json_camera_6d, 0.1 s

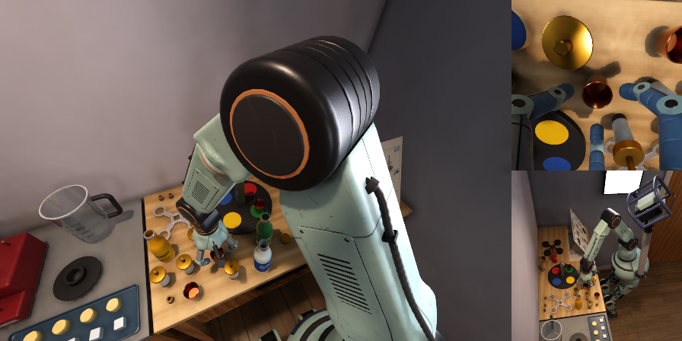R -123 244 641, 1 69 73, -100 -4 5, 60, tips 0 -38 147, 33 19 147, -33 19 146. Base. Camera 712, 0 -68 -73
{"arm": {"position": [-0.123, 0.244, 0.641], "rotation": [-0.064, 0.726, -0.685, -0.998, -0.042, 0.049], "gripper": 0.060, "thumb": [0.000, -0.038, 0.147], "index": [0.033, 0.019, 0.147], "middle": [-0.033, 0.019, 0.146]}, "base": [0.000, 0.000, 0.000]}

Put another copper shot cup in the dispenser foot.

{"arm": {"position": [-0.123, 0.246, 0.642], "rotation": [-0.064, 0.727, -0.684, -0.998, -0.045, 0.045], "gripper": 0.060, "thumb": [0.000, -0.038, 0.147], "index": [0.033, 0.019, 0.147], "middle": [-0.033, 0.019, 0.146]}, "base": [0.000, 0.000, 0.000]}
